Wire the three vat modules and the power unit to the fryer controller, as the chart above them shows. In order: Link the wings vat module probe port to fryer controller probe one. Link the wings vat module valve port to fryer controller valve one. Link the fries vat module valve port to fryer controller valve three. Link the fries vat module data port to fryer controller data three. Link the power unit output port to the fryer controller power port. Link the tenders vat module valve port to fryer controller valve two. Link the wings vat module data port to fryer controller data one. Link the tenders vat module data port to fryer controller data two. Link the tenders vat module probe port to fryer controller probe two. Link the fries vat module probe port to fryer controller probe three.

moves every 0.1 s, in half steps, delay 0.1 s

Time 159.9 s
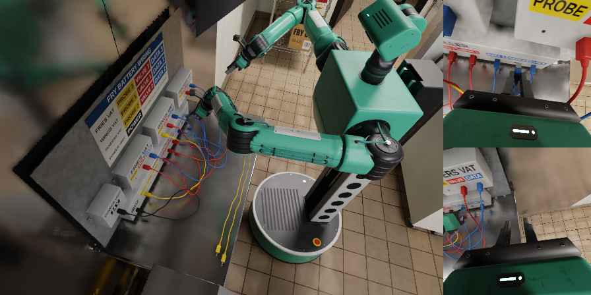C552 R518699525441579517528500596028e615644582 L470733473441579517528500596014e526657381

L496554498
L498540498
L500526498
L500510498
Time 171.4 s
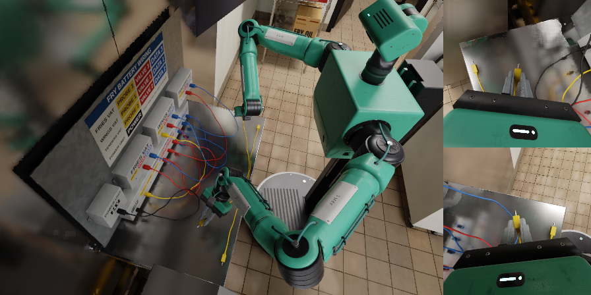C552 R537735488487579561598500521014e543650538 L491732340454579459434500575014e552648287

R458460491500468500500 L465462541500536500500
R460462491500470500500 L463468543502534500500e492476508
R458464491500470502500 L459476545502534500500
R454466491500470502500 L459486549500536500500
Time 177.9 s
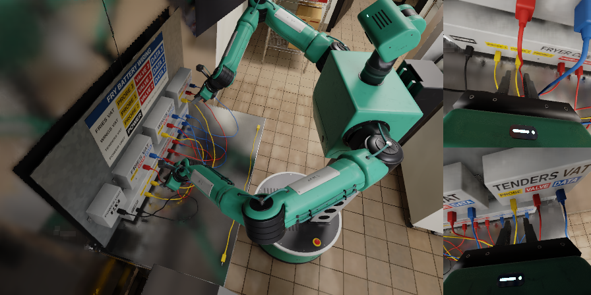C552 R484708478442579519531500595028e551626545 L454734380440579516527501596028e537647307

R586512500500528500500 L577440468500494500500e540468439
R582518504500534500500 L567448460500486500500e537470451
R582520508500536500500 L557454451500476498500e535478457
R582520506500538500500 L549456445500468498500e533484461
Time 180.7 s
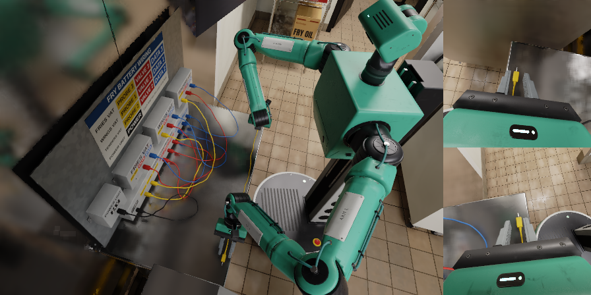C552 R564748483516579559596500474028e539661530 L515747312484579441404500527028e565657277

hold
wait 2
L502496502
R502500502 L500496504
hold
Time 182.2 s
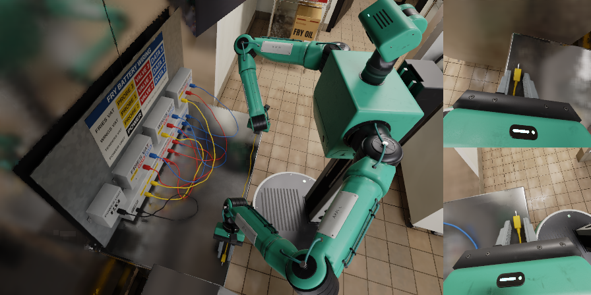C552 R565759484518579559596499472028e540667530 L514757312485579440403500525028e561661280

L502502500
hold
hold
R502502500500500500472 L502502500500500500472
hold
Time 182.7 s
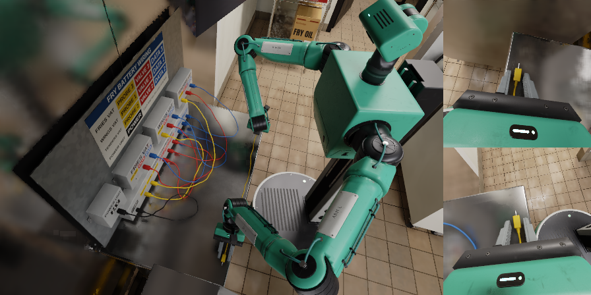C552 R565759484518579559596499472027e540667529 L514757312484579440403500525028e561661280

R502502502
hold
R502498502 L502498502
R502492498 L502488504
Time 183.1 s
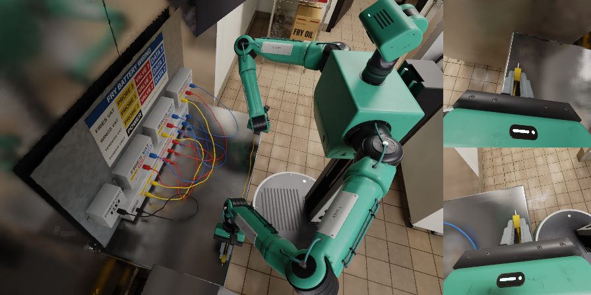C552 R565759484518579559596499472014e540667529 L514757312485579440403500525014e561661280

R498476492500498502500 L500474510500502500500
R492460486500496502500 L494460516500506500500
R481452476500490500500 L485454522500514500500
R467446469500480500500 L471452527500524500500e490474504
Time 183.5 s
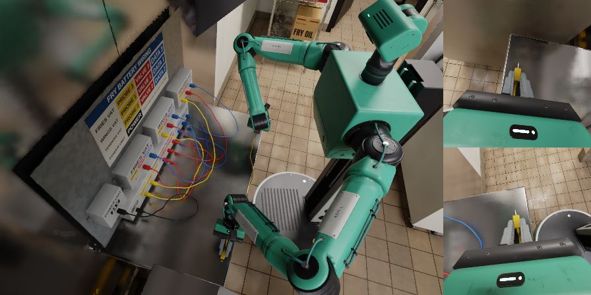C552 R563752481515579559597500476014e538663527 L513750315481579441405500530014e562658280

R457440463500474500500 L461454531500530500500e488474506
R453440459500472500500 L457454533500534502500e490476506
R451440457500470500500 L457454533500536502500e492472504
R451440455500468500500 L455454533500536500500
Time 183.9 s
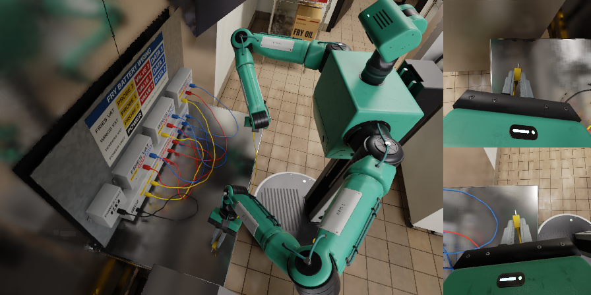C552 R552739472502579561600500497014e533653519 L503741322467579448415500553014e560652280

R451440455500468500500 L455454535500536500500
R451442455500468500500e485426450 L457456535500536502500
R445448455500470502500e488416438 L457456535500534502500
R441458452500470502500e493436450 L457454535500536500500
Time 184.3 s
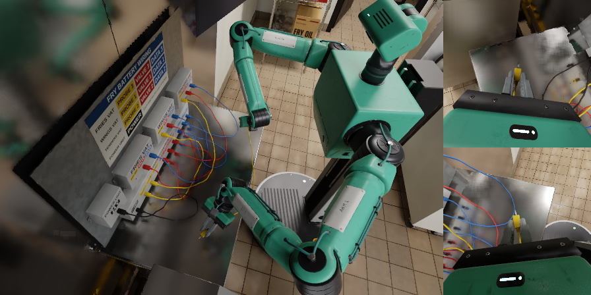C552 R540726461487579560598500522014e530638508 L493731329454579459433500574014e559647281

R439470448500468500500 L455458537500536500500
R433478446500468500500 L453458539500534502500
R431484446500468502500 L453464541500536502500
R431484446498468502500 L453468541500536500500
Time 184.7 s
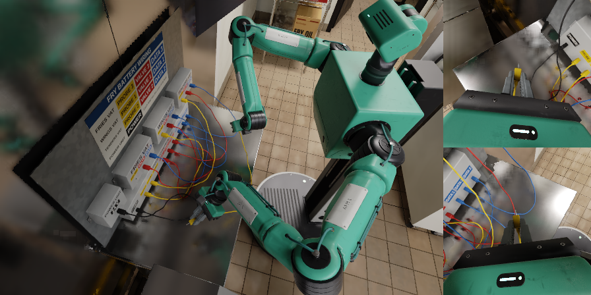C552 R525721449473579555590499545014e529632498 L482723338445579473456500590014e558643282

R433484444498470500500 L453470541500534500500e486480512
R431484444500470500500 L451472543500536500500e482478518
R431484444500468502500 L451474543500536500500
R431484444498468502500 L451472543502536500500
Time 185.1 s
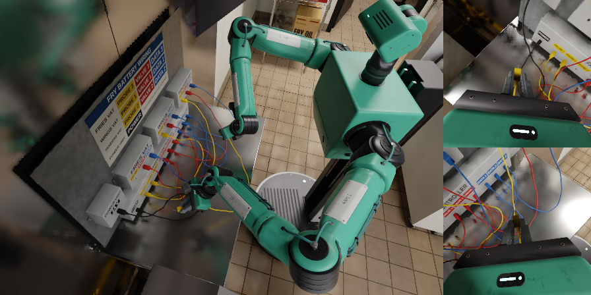C552 R509718436461579548577499564014e528629491 L471717347440579488482501598014e555639285

R430484442498468502500e496508482 L451470543502536502500
R432486442498468500500e496512482 L453472543500534502500
R433486444498468500500e499500476 L453474543500534500500
R433484444498468502500e499500472 L453474543500534500500
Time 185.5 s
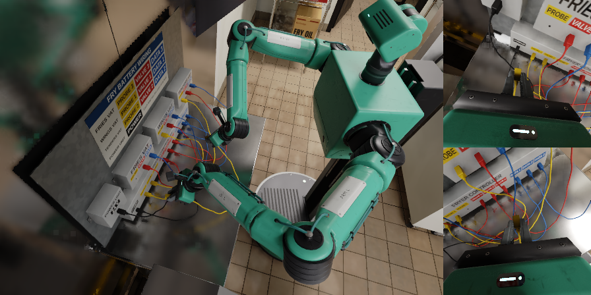C552 R493715423451579536559499581014e528629486 L459711356439579505509500600014e551635289

R436486440500468502500 L451476539500530502500
R442492435500468502500 L447484537500524502500
R452500435498470502500 L445494531500516500500
R466510439498474500500 L443500525500508500500
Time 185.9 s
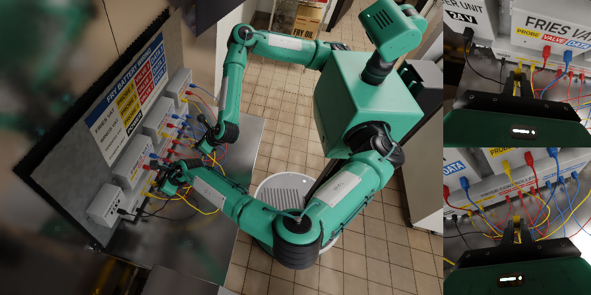C552 R481713410444579526541499591014e528630480 L449708363441579516526500597014e547634294

R479514451498480500500 L452502519
R491514468498486500500 L468502513
R498508486 L482500506
Le490500514
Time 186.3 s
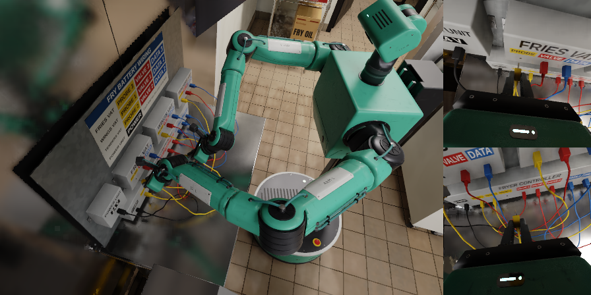C552 R476716400441579517528500596014e527634474 L438709366441579517528500596014e540637302

hold
hold
hold
R502500502 L502498504
L498498506
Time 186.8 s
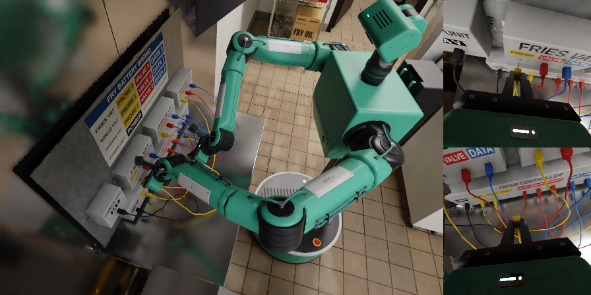C552 R477717400441579517528500596014e527634474 L438709366441579517528500596014e540636303

L496496508498498502500
L494496508
L494498506500500500500
L494498504
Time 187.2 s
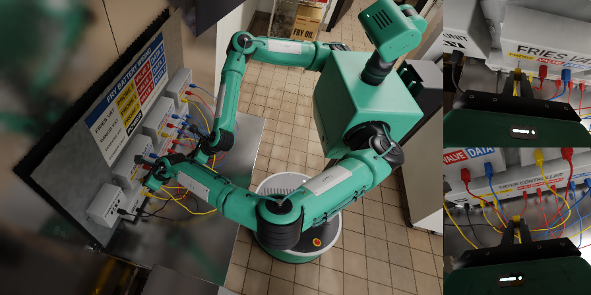C552 R477717400441579517528500596014e527634474 L437709367440579516527501596014e539636305

L494498504
L492496504
L490496504
L490496504
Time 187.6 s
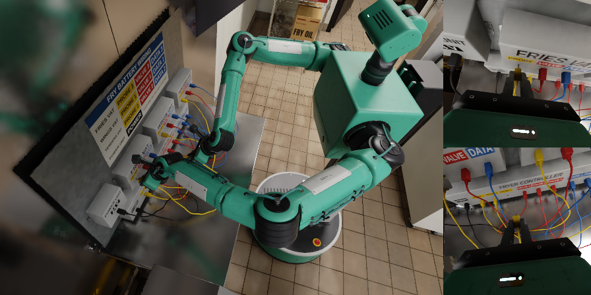C552 R477717400441579517528500596014e527634474 L435709368441579517527500596014e538637306

L490496504
L488496504
L486498506
L482498506
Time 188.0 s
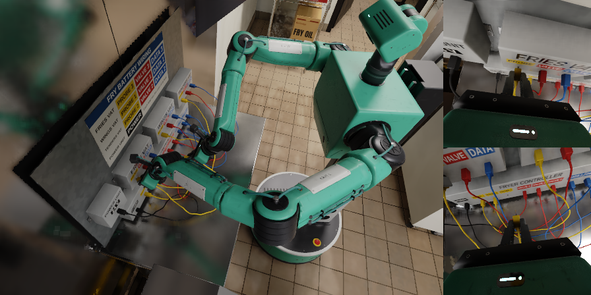C552 R477717400441579517528500596014e527634474 L434709368441579517527500596014e537637307

R500500502500498500500 L482498506
hold
R500498502500500500500
hold
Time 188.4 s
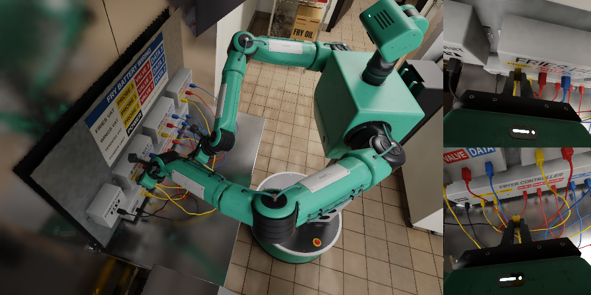C552 R477717400441579517528500596014e527634474 L433709368442580516527500596014e537638308

hold
L498498502
L506496500
L508496500
hold
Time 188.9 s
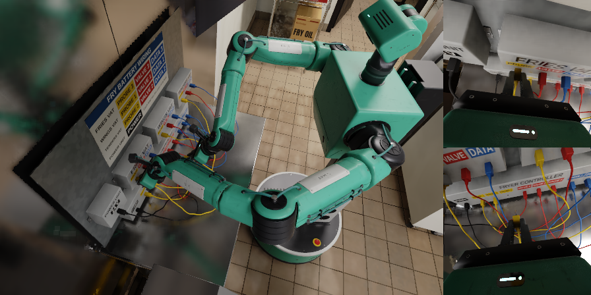C552 R476717400441579517528500596014e527634474 L433709368441579516527500596014e537637307

L506496502
hold
L504496502
hold
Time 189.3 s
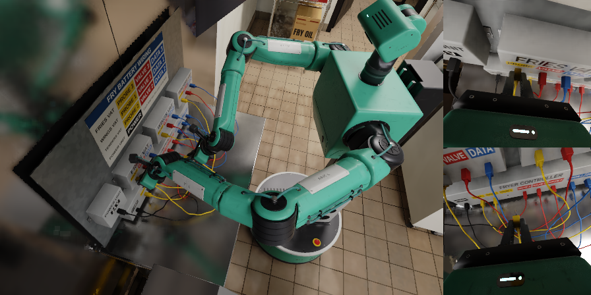C552 R477717400441579517528500596014e527634474 L433709368440579517527500596014e537637307

hold
hold
L506496500500500500514
hold
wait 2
